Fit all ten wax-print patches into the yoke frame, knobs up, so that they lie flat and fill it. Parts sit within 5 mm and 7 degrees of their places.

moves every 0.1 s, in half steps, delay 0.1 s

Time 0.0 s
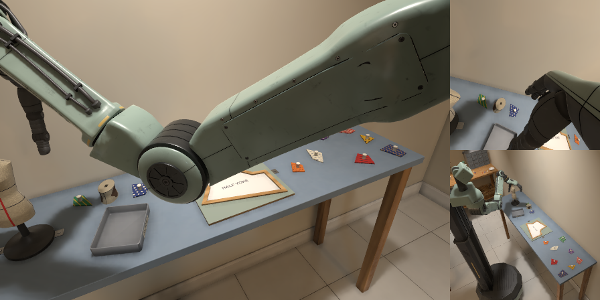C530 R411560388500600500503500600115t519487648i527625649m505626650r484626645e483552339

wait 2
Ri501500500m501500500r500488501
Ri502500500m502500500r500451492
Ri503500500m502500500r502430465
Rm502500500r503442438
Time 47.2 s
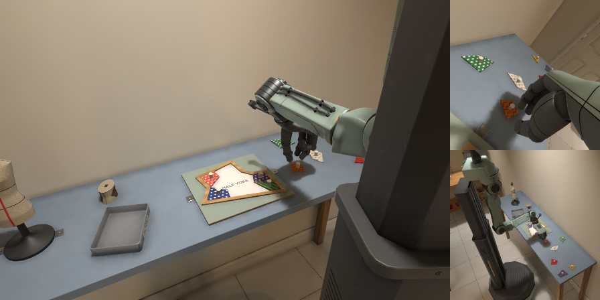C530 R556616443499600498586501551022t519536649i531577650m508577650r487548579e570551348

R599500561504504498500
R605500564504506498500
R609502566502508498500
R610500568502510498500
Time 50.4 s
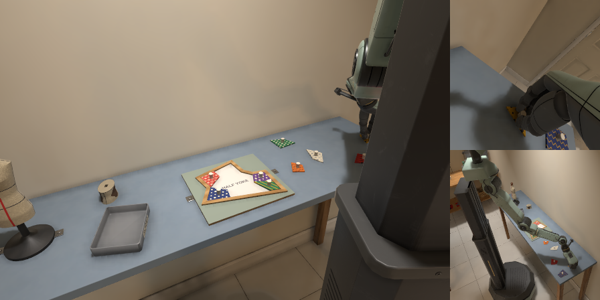C530 R638629494500600500592500540004t520544649i531569650m508565651r487548580e584537404

R498482500
R492466497500496500500r500500498
R479456490500484500500i500499500
R465454483500476500500
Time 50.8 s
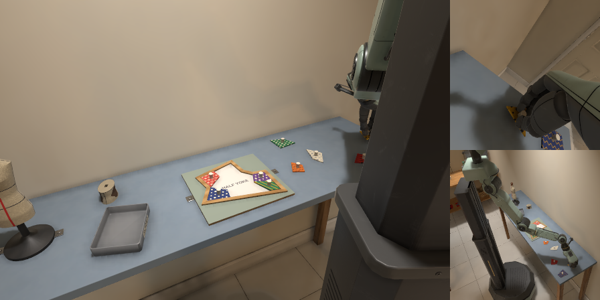C530 R636623493500600500589500545005t520544648i531570650m508566650r487548577e581540398

R448460477500464500500m500500499r500500499
R428472470500450500500
R415486462500440500500
R409494460500436502500
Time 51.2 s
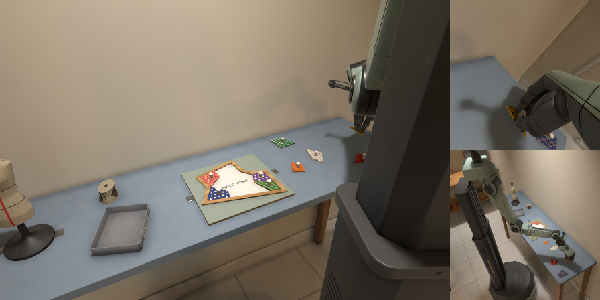C530 R624617488501600500573499569005t520544648i531570650m508566649r487548577e576546386

R409500462500436502500
R411502462500436502500
R409502462500436502500
R407502462500436502500
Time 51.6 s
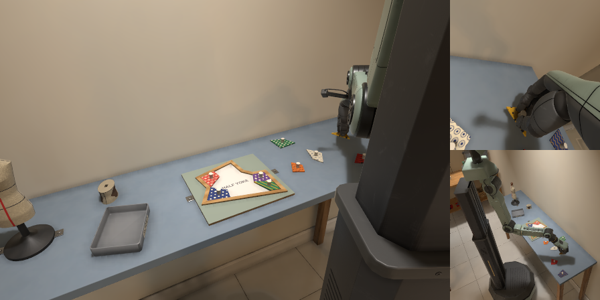C530 R601616478501600500527500596005t520544648i531570650m508566649r487548577e569550367

R407502460500434502500
R405502457500432502500
R399500457500430502500
R395500457500428502500
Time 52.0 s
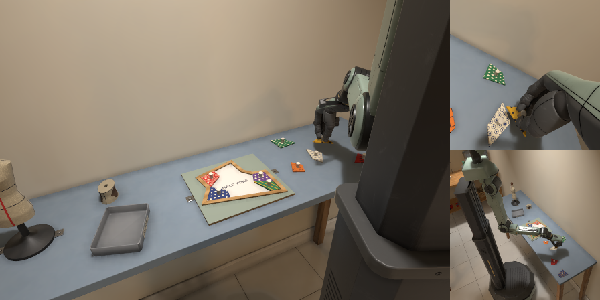C530 R580616468501600500476500597005t520544648i531570650m508566649r487548577e566551358

R395502457498426504500
R397502457498426504500
R397502457498426502500
R396502455498426502500
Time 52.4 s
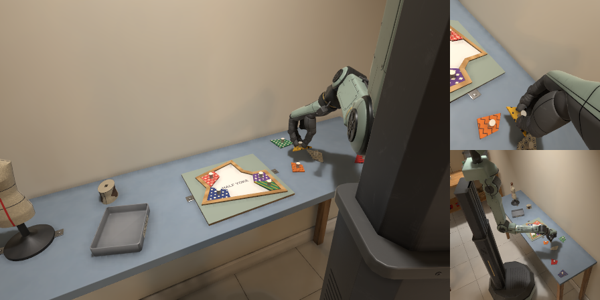C530 R558616459502600500428501570005t520544648i531570650m508566649r487548577e565551357

R396502455498428504500
R395500457498428504500
R395500457498428504500
R396502455498426502500
